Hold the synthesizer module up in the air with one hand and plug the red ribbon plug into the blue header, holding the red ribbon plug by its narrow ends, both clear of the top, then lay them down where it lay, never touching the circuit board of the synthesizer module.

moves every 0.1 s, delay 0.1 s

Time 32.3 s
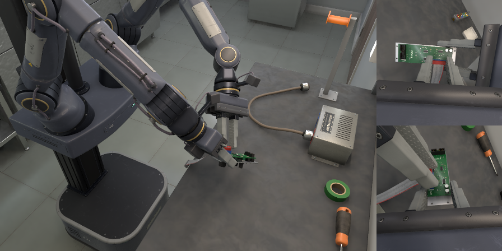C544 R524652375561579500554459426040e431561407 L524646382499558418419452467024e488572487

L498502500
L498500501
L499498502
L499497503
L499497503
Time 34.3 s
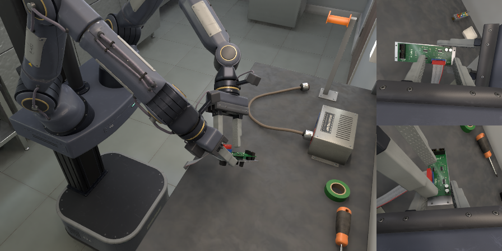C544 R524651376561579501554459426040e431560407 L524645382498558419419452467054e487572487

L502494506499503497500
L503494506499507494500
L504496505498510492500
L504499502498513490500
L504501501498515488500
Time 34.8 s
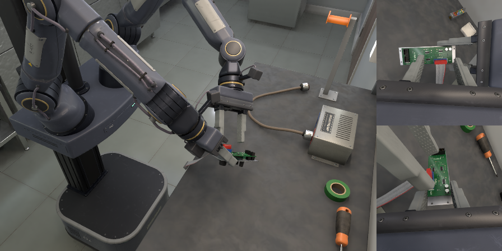C544 R524651376561579501554459426040e431560407 L526643385494557418411459478054e489572489

L504502501498515488500
L504502502498514488500
L504502502498514488500
L504501502497515488500
L503502502498515489500
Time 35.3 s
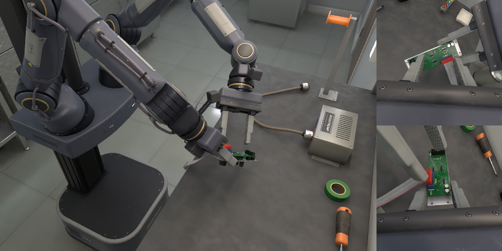C544 R524651376561579501554459426040e431560407 L529645385485557419402480504054e494577489

L504502502498515488500
L504502501498514488500
L504502502498514488500
L504502502498514489500
L504502502497515489500
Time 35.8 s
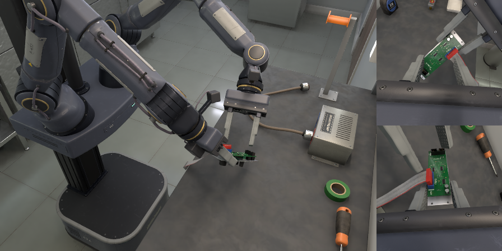C544 R524651376561579501554459426040e431560407 L531646386476558422405503532054e499582488

L505502502497515488500
L505502503498514488500
L504502502498514488500
L504502502498515488500
L504503502498515488500
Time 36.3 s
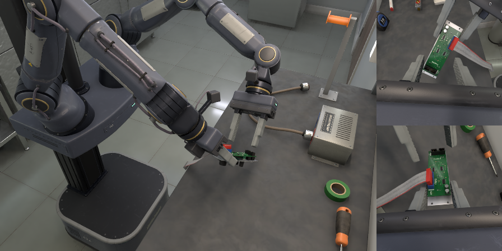C544 R524651376561579501554459426040e431560407 L534647386469561427418522553054e502588485

L504503503498514488500
L504503502498514489500
L502504499498512491500
L500507496499508493500
L497507495499505495500
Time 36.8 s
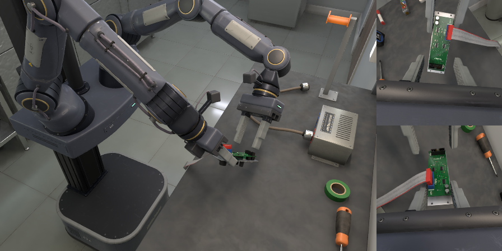C544 R524651376561579501554459426040e431560407 L536650386463566434442539571054e504595481

L496505496
hold
hold
hold
hold
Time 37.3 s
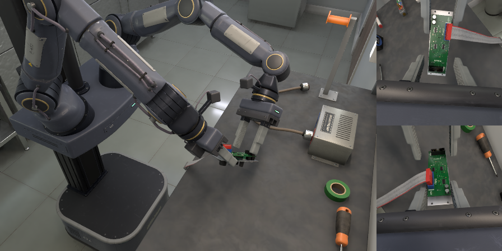C544 R524651376561579501554459426040e431560407 L535652385463566435445541573054e504597479

L499501498
L498503496
L496505494
L496505493499500500500
L495506493
L495507494
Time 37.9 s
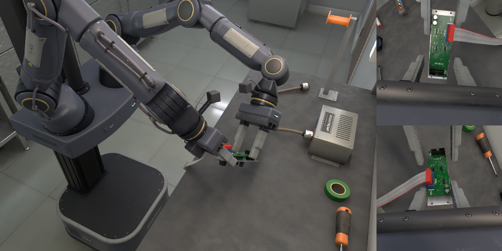C544 R524651376561579501554459426040e431560407 L535654382463566435445541573054e504599477

L496505495
L497503497
hold
L498500500
L499499501500500500460
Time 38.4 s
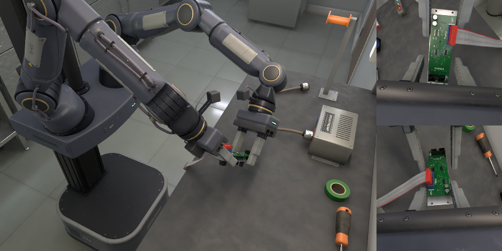C544 R524652376561579501554459426040e431560407 L533657379463566434445542573054e504601475

L499499501500500500460
L499499501500500500460
hold
hold
L499499501500500500460
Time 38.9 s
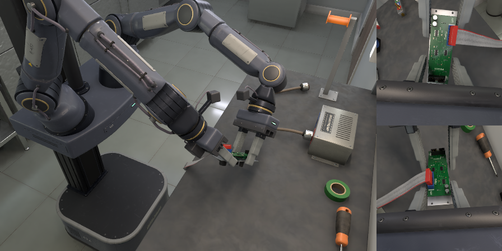C544 R524651376561579501553459426040e431560407 L533657379463566434445542573040e504601475

hold
hold
hold
hold
R499499501500500500510
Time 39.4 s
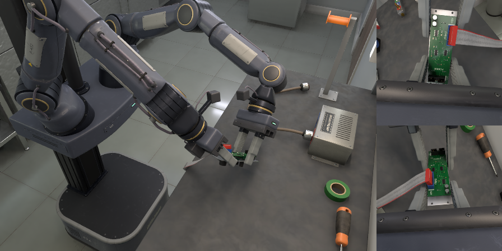C544 R524651376561579501553459426040e431560407 L533657379463566435445541573039e504601475

hold
hold
hold
hold
hold
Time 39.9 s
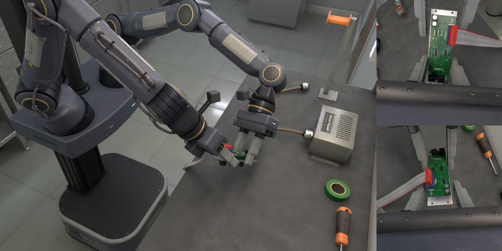C544 R524651376561579501553459426050e431560407 L533657379463566435445541573039e504601475

R500500501501499499500
R500500501502498497500
R501501501504497494500
R502503501506495491500
R502504501508493489500
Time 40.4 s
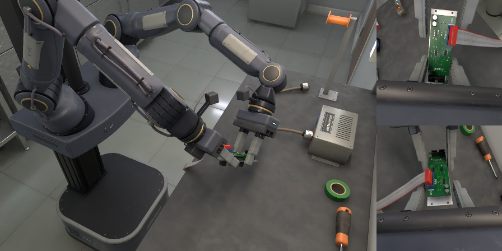C544 R524652376564576505554459426050e429561402 L533657379463566435445541573039e504601475

R502503500508493488500
R502502501508493488500
R503502502509492488500
R503502501509493487500
R502503500508493488500
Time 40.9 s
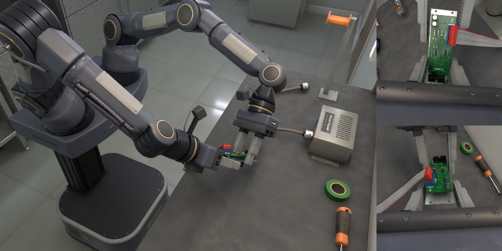C544 R526654376577559524555459427050e425568384 L533657379463566435445541573039e504601475

R501502501507494490500
R501500501505496493500
R500500501503498495500
hold
hold
